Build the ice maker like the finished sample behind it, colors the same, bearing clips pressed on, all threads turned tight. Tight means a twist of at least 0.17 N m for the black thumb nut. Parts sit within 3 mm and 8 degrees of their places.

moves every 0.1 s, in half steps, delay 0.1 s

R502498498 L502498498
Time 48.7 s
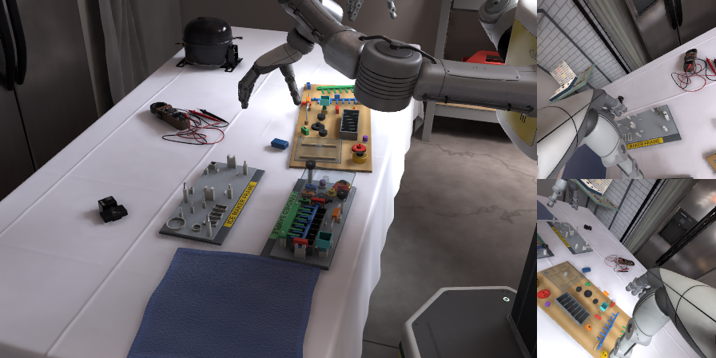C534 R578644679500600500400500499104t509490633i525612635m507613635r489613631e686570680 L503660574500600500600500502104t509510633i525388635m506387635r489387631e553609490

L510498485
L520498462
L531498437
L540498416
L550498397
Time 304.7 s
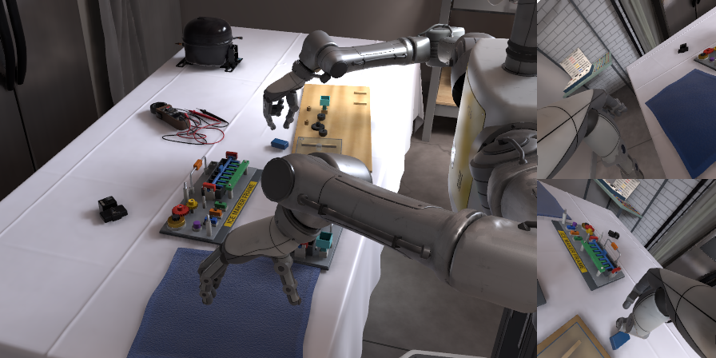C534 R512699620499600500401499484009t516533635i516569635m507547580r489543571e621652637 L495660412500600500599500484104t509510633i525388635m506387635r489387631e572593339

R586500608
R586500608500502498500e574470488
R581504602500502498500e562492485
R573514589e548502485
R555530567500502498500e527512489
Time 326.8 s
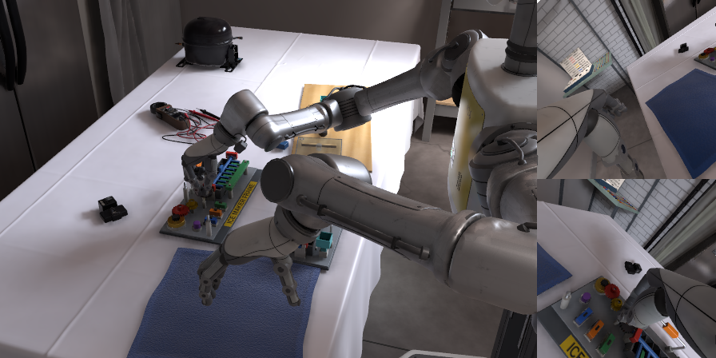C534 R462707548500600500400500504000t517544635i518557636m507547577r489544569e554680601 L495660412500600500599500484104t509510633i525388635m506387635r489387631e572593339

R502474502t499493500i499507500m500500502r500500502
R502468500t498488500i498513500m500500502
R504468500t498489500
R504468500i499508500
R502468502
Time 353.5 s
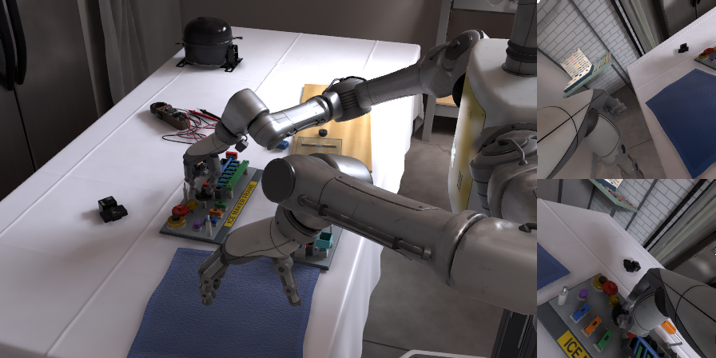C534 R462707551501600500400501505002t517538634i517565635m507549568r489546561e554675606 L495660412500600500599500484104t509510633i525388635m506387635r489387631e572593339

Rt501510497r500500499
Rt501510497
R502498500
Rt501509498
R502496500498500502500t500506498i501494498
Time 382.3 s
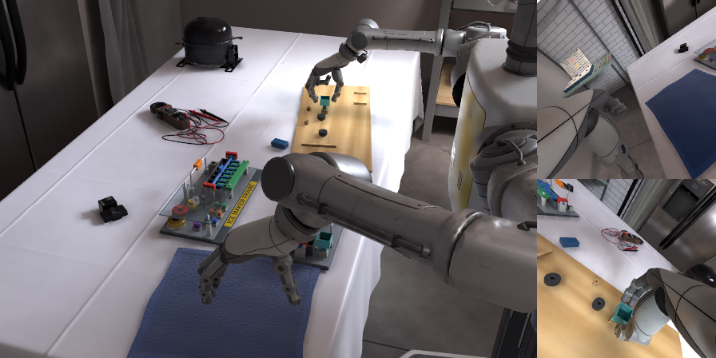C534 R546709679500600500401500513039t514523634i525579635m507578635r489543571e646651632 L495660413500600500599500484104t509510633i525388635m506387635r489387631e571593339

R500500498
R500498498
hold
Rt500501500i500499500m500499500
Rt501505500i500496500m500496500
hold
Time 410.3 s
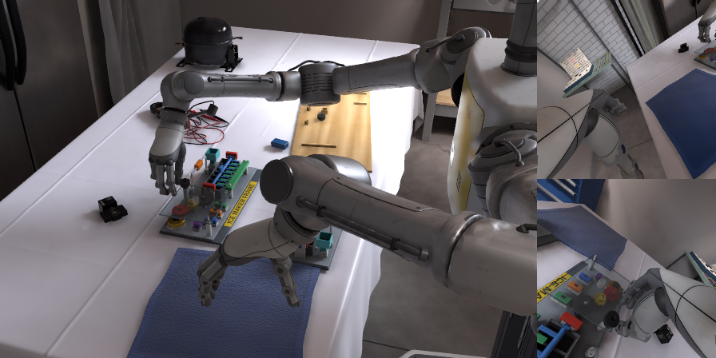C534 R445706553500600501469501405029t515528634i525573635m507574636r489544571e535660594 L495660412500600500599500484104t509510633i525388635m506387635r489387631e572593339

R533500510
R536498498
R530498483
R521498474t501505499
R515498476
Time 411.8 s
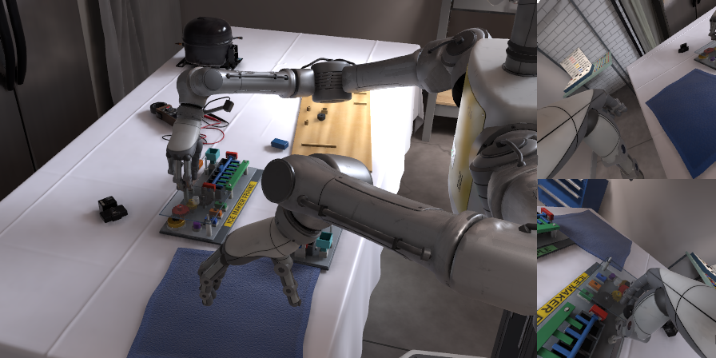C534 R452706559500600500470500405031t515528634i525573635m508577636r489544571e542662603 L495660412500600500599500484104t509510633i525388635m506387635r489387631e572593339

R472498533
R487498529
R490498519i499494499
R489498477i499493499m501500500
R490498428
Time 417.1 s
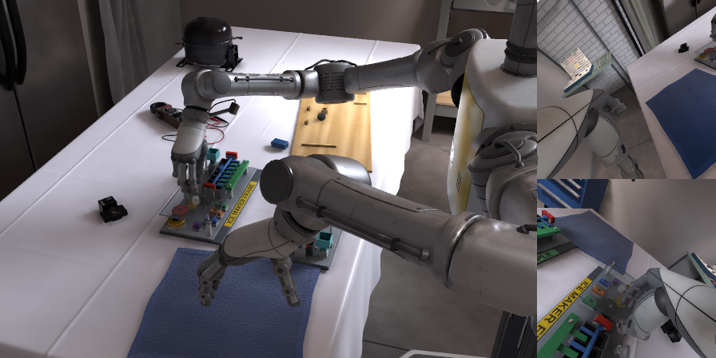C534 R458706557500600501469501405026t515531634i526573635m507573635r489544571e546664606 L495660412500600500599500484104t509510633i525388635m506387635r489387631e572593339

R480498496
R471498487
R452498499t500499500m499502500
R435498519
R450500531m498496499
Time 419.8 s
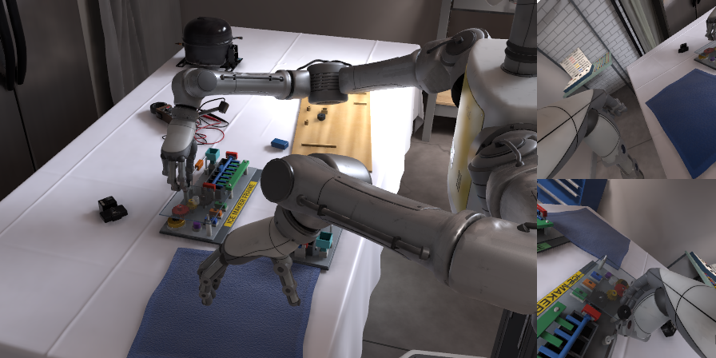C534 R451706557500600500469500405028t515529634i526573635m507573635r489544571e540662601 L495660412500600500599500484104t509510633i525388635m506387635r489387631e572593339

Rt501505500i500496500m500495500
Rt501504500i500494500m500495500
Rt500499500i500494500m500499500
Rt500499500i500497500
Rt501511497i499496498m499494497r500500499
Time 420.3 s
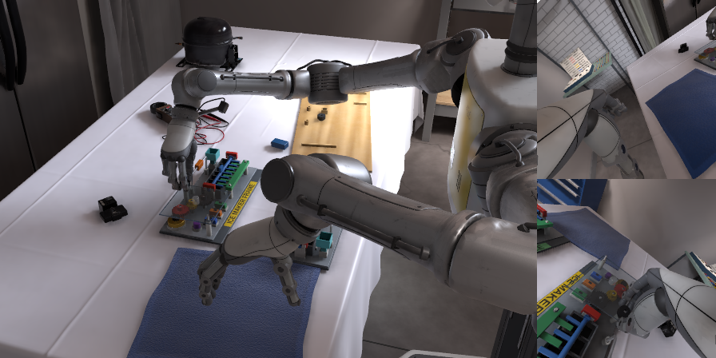C534 R451706557500600500469500405020t515532635i526568636m507569636r489544571e540662601 L495660412500600500599500484104t509510633i525388635m506387635r489387631e572593339

Rt502520494i498492497m499490496r500500497
Rt502519494i498492497
Rt502520493i498490496m500490496r500500497
Rt501519493r500500497
Rt501518494r500500497
Rt501518494r500500497
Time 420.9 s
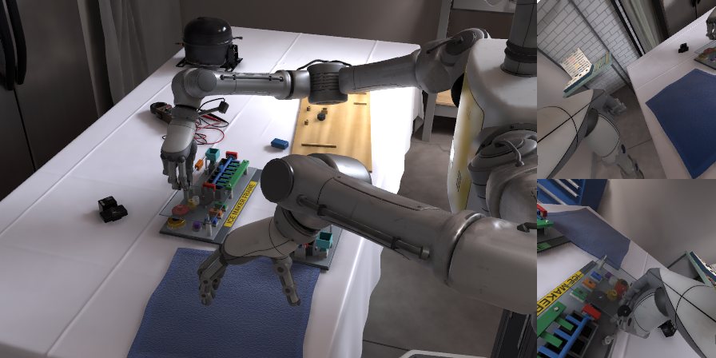C534 R451706557500600500470500405016t516535634i526568635m507567635r489544567e540662601 L495660412500600500599500484104t509510633i525388635m506387635r489387631e572593339

R502496500500506500500t501518494r500501497
R502498500500528500500t501518494i499490497r500501497
R504498500500550500500t501519494r500501497
R504498500500564502500t501519494
R504498500500566502500t501521493i498489497m499489496r500501498
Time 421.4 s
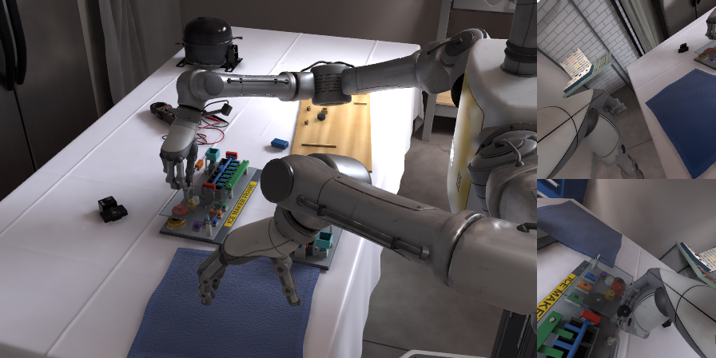C534 R451706557501600501453501412016t516535634i526567635m507567635r489545562e544664603 L495660412500600500599500484104t509510633i525388635m506387635r489387631e572593339

R504498500498568502500t501524491i497488496m499488495
R504498498498568500500t502526490i497486496m499486494r499502499
R502498498500568500500t502526490i497486495
R502498498502566500500t501526490
R504498498502566500500t501526490m499487494
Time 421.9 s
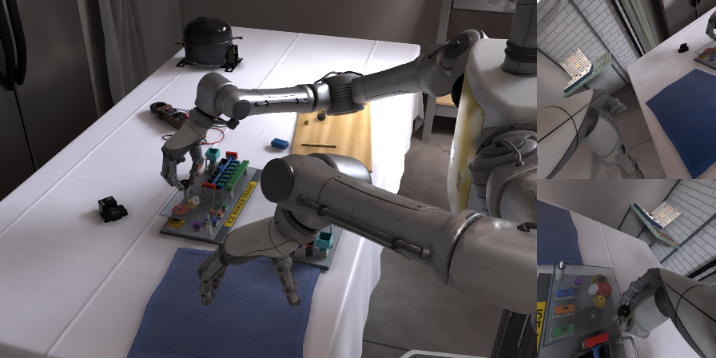C534 R451706557501600500411500454015t516535634i526567635m507566635r489547560e551673605 L495660412500600500599500484104t509510633i525388635m506387635r489387631e572593339

R504498500500566500500t501527489
R502498500500568500500t501527489
R502498498502568500500t501526490
R502498498502568500500t501526490
R502498500502566500500t501526490
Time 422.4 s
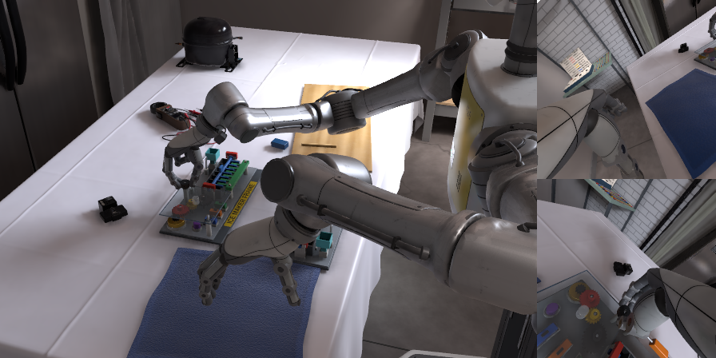C534 R451706557500600499401500512015t516535634i526567635m507566635r488547560e550681596 L495660412500600500599500484104t509510633i525388635m506387635r489387631e572593339

R502498500502568500500t501526489e470510444
R502498500502564500500t501527489
R502498500502542500500t501527489
Rt501527489
Rt500527490i498487496
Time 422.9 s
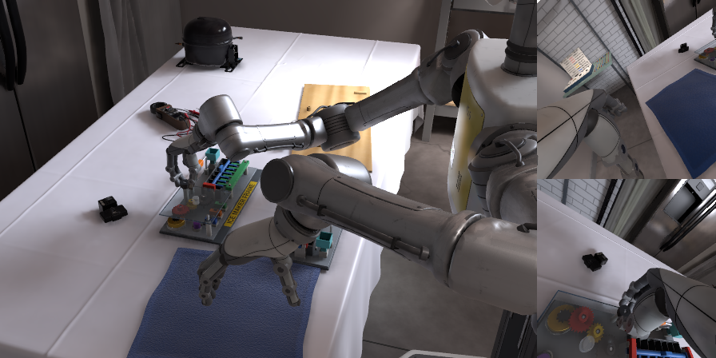C534 R451706557499600500420499560016t516535634i526567635m507566635r488547560e545685584 L495660412500600500599500484104t509510633i525388635m506387635r489387631e572593339

Rt500527490
Rt500520493i498490497m499490496
Rt500507498i499497499m500497499
Rt500499500i499500500m500501500
Ri500501500
hold
Rt500500499i500501500m500501500
Rt500498500i500503500m500503500
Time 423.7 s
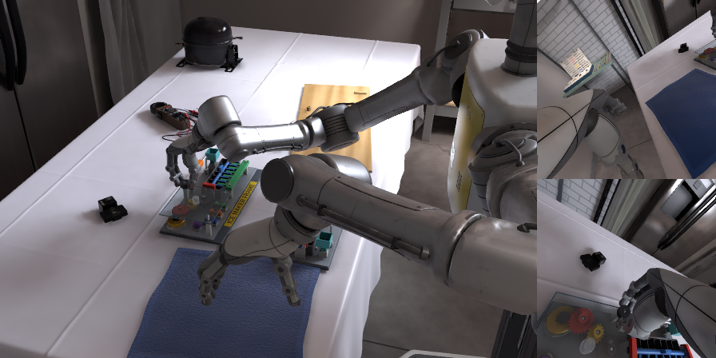C534 R451706557500600500421499561020t516533634i526569636m507568635r488547560e544685583 L495660412500600500599500484104t509510633i525388635m506387635r489387631e572593339

Rt499493500i500507500m500507500r500499503
Rt499493500r501497507
Rt499495500i500503500r501497507
Rr500498507
hold
Rr500500503
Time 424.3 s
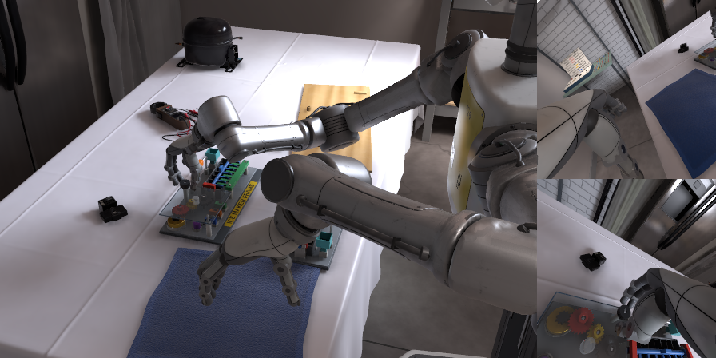C534 R451706557500600500421499561033t515526634i526575636m507575636r489544568e544685583 L495660412500600500599500484104t509510633i525388635m506387635r489387631e572593339

hold
R502498500500496500500
R502498502500474500500r500500501
R502498504498448500500
R504498504498434500500
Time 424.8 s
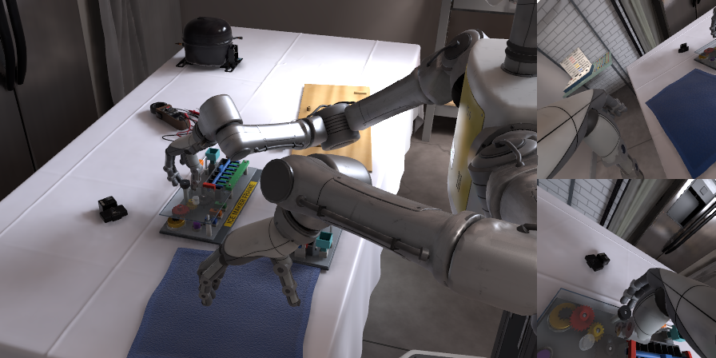C534 R451706557500600501414500551033t514526634i526575636m507575636r489544571e545684585 L495660412500600500599500484104t509510633i525388635m506387635r489387631e572593339

R504498504500432500500
R502498502500432500500
R502498502498430500500e516468552
R502498502498430500500
R502496504498432502500
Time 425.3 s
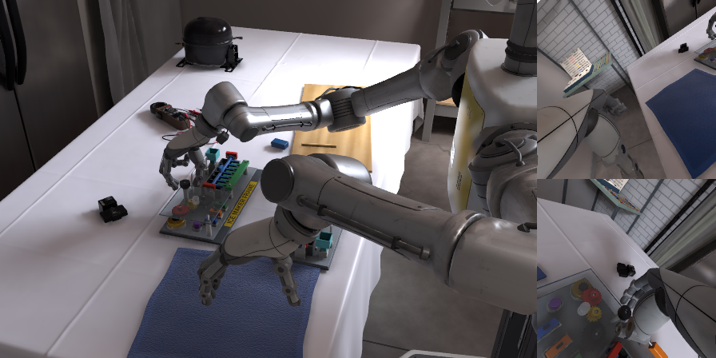C534 R451706557501600501400501493033t514526634i526575636m507575636r489544571e551679598 L495660412500600500599500484104t509510633i525388635m506387635r489387631e572593339

R502496504498432502500
R502496504498432500500
R502498502498432500500
R502498502498432500500
R502498502498430500500
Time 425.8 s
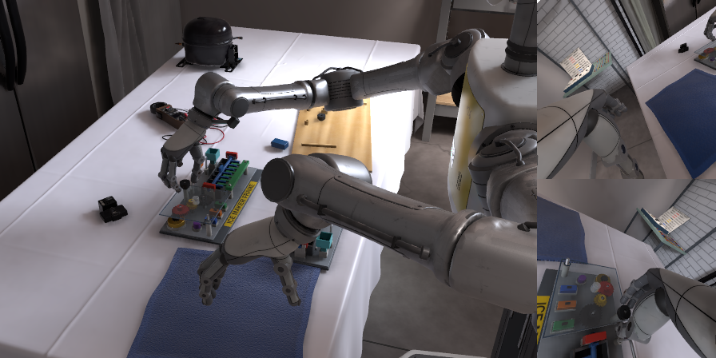C534 R451706557500600501422500437033t514526634i526575636m507575636r489544571e550669606 L495660412500600500599500484104t509510633i525388635m506387635r489387631e572593339

R502498502498430500500
R502498500498432500500
R502498502500432498500
R502498502500432498500
R502498500500432500500
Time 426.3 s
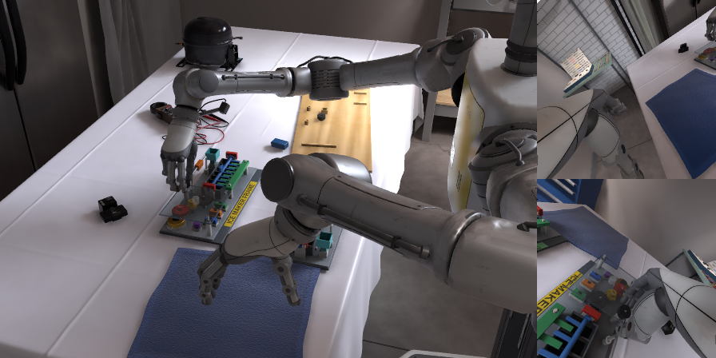C534 R451706558500600500473500404033t514526634i526575636m507575636r489544571e541660602 L495660412500600500599500484104t509510633i525388635m506387635r489387631e572593339

R502498500500432500500
R502498500500438500500
R502496500500460498500
hold
R504498502502498500500
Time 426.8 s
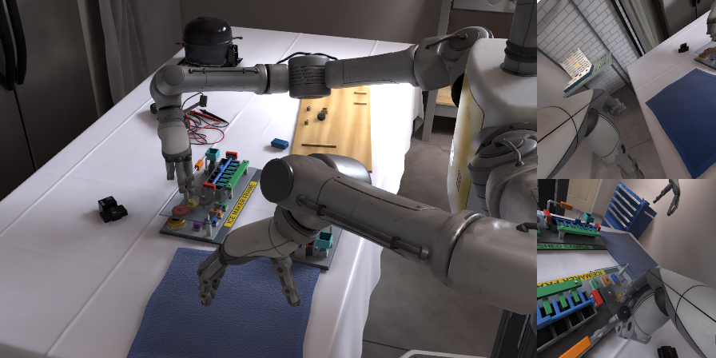C534 R450706557500600499521499402033t514526634i526575636m507575635r489544571e528652589 L495660412500600500599500484104t509510633i525388635m506387635r489387631e572593339

hold
hold
Rt500501500i500498500m500498500
Rt501504500i500494500m500495500
R502498502m500495500
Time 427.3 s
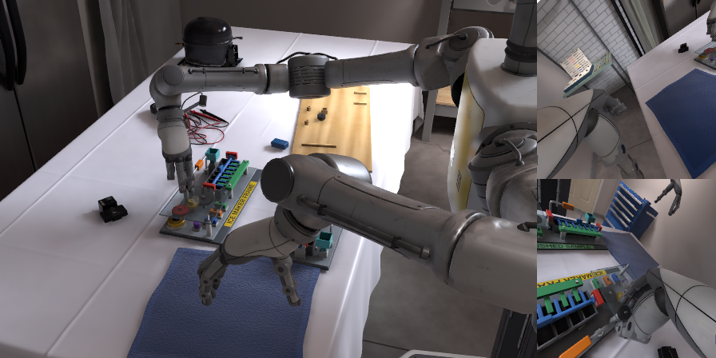C534 R450706557500600500521500402032t515526634i526574636m507574635r489544571e528652588 L495660412500600500599500484104t509510633i525388635m506387635r489387631e572593339

Rt501504500i500494500m500495500
Rt501504501i500494500m500495500
Ri500499500m500495500
Rt501504500m500494500
Rt501506499m500500499
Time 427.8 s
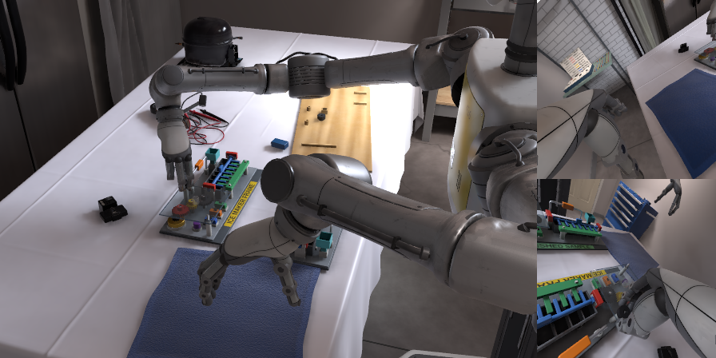C534 R450706557500600500521500402020t515532635i526568636m507567636r489544571e527652588 L495660412500600500599500484104t509510633i525388635m506387635r489387631e572593339

Rt500502499i499497499m500498499
Rt501511497i499492498m500493497r500500499
Rt502521493i498487496m499487495r500500497
Rt502526491i498485495m499485494
Rt503528489i497485494m499485493r500500497
Rt503527490i497485495r500500497
Rt502527490r500500497
Rt502527490r500500497
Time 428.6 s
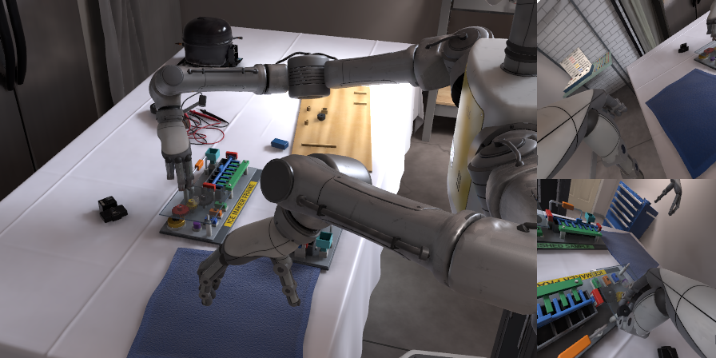C534 R450706557500600500521500402015t516535634i526567635m507566635r489544568e527652588 L495660412500600500599500484104t509510633i525388635m506387635r489387631e572593339

R504496502500504500500t502527490r500501497
R504498502500524500500t502527489r500501497
R504498502500544500500t502527489r500501497
R506498503500556502500t502527489r500501497
R504498502500560502500t502527489
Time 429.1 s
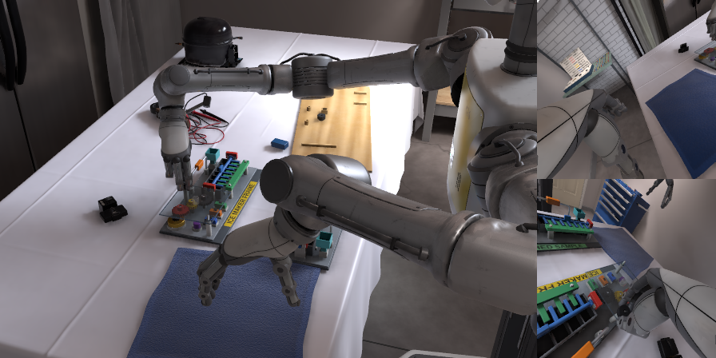C534 R450706557501600500506500400015t516535634i526567636m507566635r489545563e531655593 L495660412500600500599500484104t509510633i525388635m506387635r489387631e572593339

R504498502500562500500t502527490r500501498
R504498502498562500500t502527489r500501499
R504498502498562502500t502528489
R502498502500562502500t502528489i498487495
R500498504500560502500t502527490i498489496m499483493
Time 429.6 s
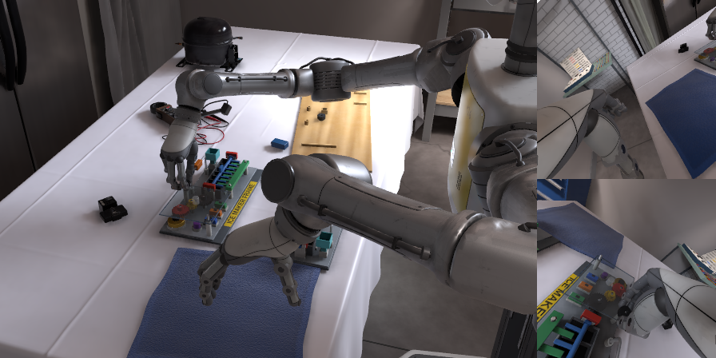C534 R451706557501600500455501411015t516535634i526565635m507568636r489546560e543662604 L495660412500600500599500484104t509510633i525388635m506387635r489387631e572593339

R500498504500560502500t502527489m499482492
R500498504500562502500t502527489
R502498502500562502500t502527489
R502498502500562502500t502527489
R500498504500558502500t502527489
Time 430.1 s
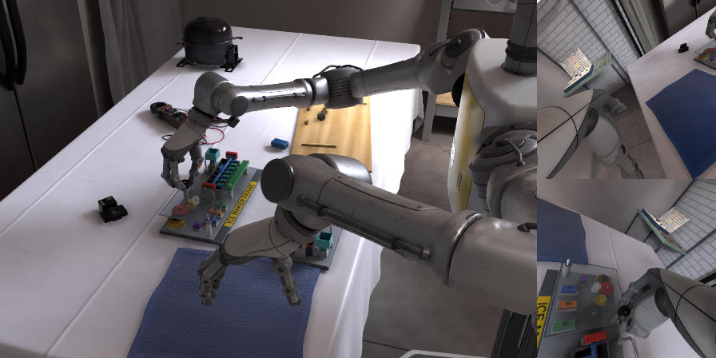C534 R451706557500600500416500446015t516535634i527564635m508568636r489546560e550669607 L495660412500600500599500484104t509510633i525388635m506387635r489387631e572593339

R500498504500538500500t502527489
Rt502527489
Rt502527489i498493497m497481491
Rt502527489
R502498502500500500500t502527489
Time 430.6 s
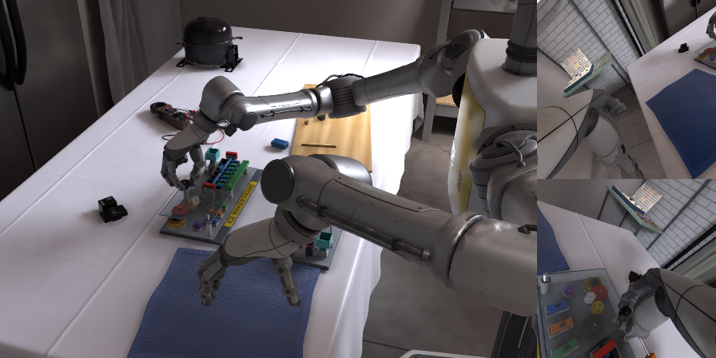C534 R451706556500600500405500470013t516535634i526562634m508568636r489546560e552673605 L495660412500600500599500484104t509510633i525388635m506387635r489387631e572593339

Rt502526490
Rt501526490
Rt501526490i498494498
R502498500t501526490
Rt501526490
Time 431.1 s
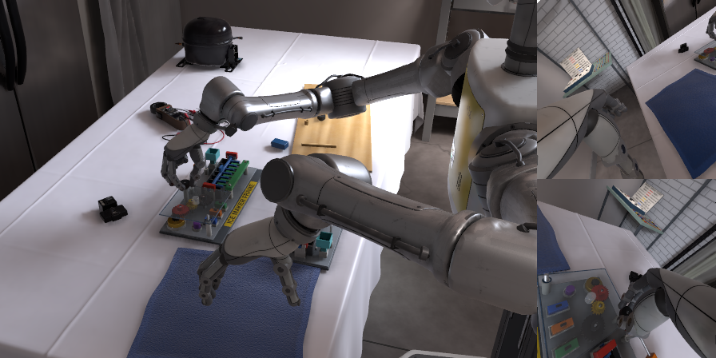C534 R451706556500600499405500470012t516536634i526562634m506568636r489546560e552673605 L495660412500600500599500484104t509510633i525388635m506387635r489387631e572593339

R502498502t501526490
Rt501525490m500481491
R502498500t500525490
Rt500525490
Rt500525490i499495498
Rt500525490
Rt500525490
R502498504t500514495i499497499m500489495
R499498510500502500500t500501500i499500500m500499500
R499498512502504500500t500499500i500501500m500501500
hold
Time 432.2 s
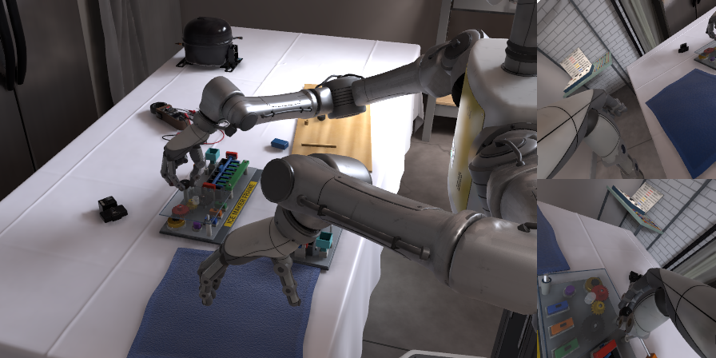C534 R451706556501600500404500470015t516534634i525562634m506569636r489546560e551673605 L495660412500600500599500484104t509510633i525388635m506387635r489387631e572593339

Rt500500499i500501500m500501500
R499498510500502502500
Rt499497500i499505500m500504500
Rt499494500i499509500m500505499r500498505
Rt499494500i499509499m500503499
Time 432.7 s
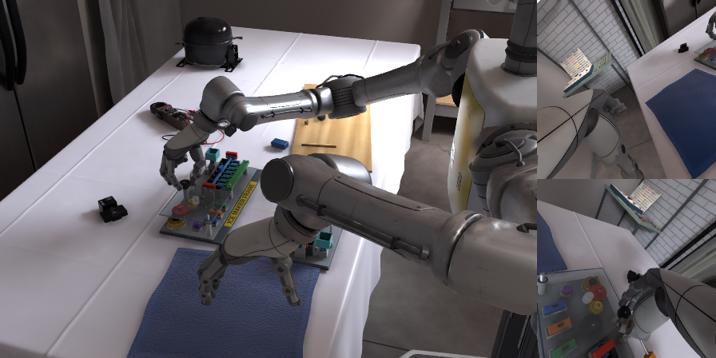C534 R451706557500600500404500472022t515531634i526567635m506572636r489546560e552674605 L495660412500600500599500484104t509510633i525388635m506387635r489387631e572593339

Rt499496500i500508500r500500507
R502490500t500499501i500502501m501500500r500499506
R502476500r500499506
R507458507t500501500
R520446520
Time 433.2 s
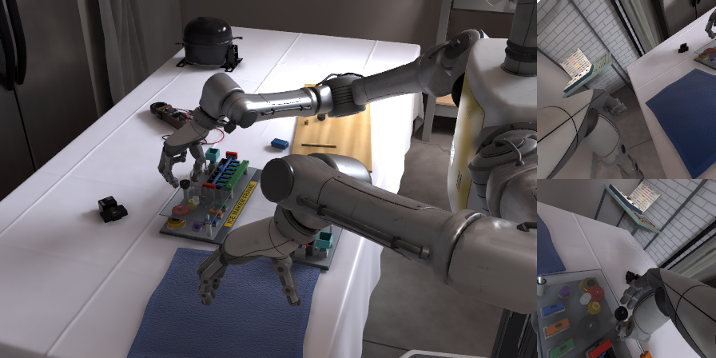C534 R451703558500600500404500472031t515527635i525575636m507574635r489544570e551673605 L495660412500600500599500484104t509510633i525388635m506387635r489387631e572593339

R537448542500498500500
R560466571
R578484593498498498500
R589494607498496498500
R590498609
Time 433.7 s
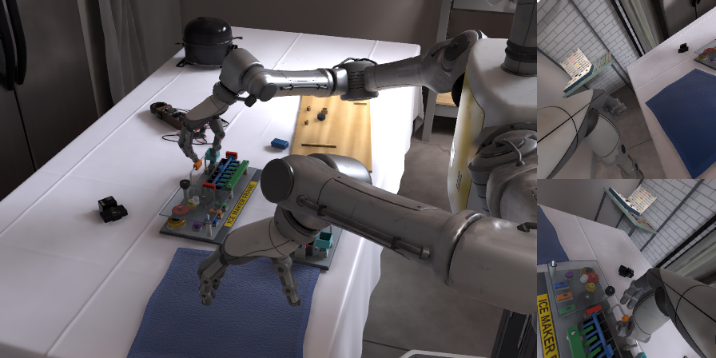C534 R464694573500600500404500471030t515528634i525574636m507574635r489544571e562668617 L495660412500600500599500484104t509510633i525388635m506387635r489387631e572593339

R592500609
R592500609500498498500
R592500611500496498500
R592500611
R592500611500498500500
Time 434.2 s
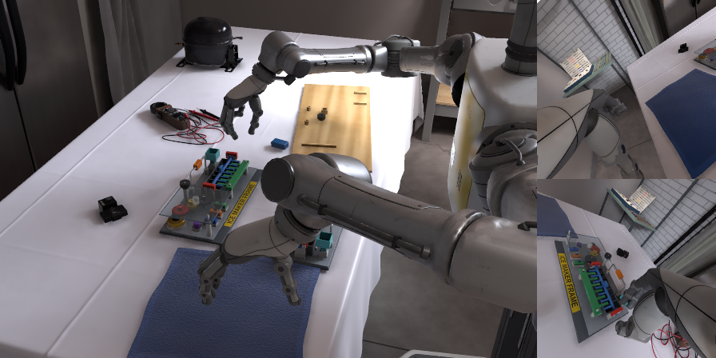C534 R487694601500600500405500468030t515528634i525574636m507574635r489544571e591659633 L495660412500600500599500484104t509510633i525388635m506387635r489387631e572593339

R592500609500498500500
R592498609500496498500
R592498609
R591498607500498498500e578444503
R591500607500498498500e573464496
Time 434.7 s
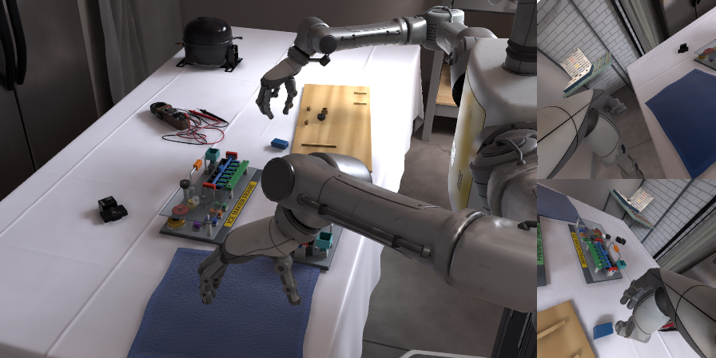C534 R511694630499600500406499466030t515528634i525574636m507574635r489544571e619641640 L495660412500600500599500484104t509510633i525388635m506387635r489387631e572593339

R591500607500496498500e561482493
R592502609
R591508607500498498500
R584520598500498498500
R571536582
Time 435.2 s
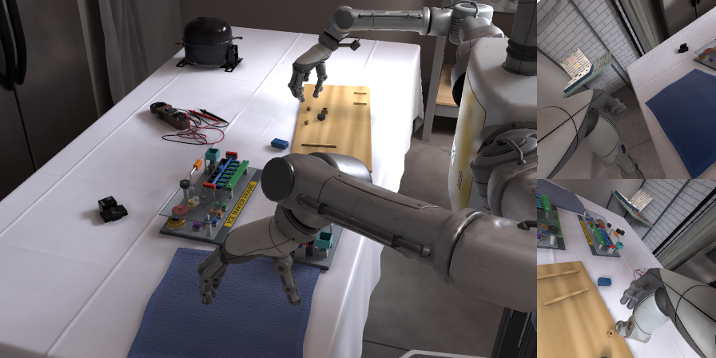C534 R534695657499600500407499463030t515528634i525574636m507574635r489544571e636637637 L495660412500600500599500484104t509510633i525388635m506387635r489387631e571593339

R554552560502498498500
R530562534
R513560513
R504546502500500498500
R502530498
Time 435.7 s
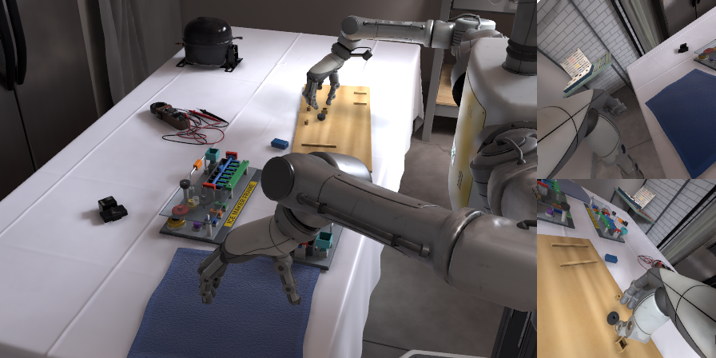C534 R543709668499600500407500462030t515528634i525574636m507574635r489544571e639646635 L495660413500600500599500484104t509510633i525388635m506387635r489387631e571593339

hold
hold
hold
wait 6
R502498496
hold
